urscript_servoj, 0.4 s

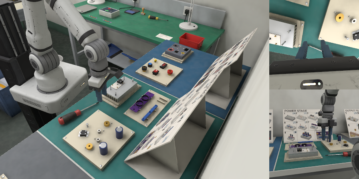R joints 12 5 125 1 50 -18, 430 -79 96, -1 1 -100, 9 -100 -1, 36. Torso joints 418. Camera 790 -610 671, -28 71 -65, 92 39 3
servoj([0.2164, 0.0956, 2.1866, 0.0147, 0.8691, -0.3140])
rq_move(171)
set_torso([0.418])

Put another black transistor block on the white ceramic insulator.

servoj([0.4784, 0.1818, 2.0796, -0.0017, 0.8876, -0.7985])
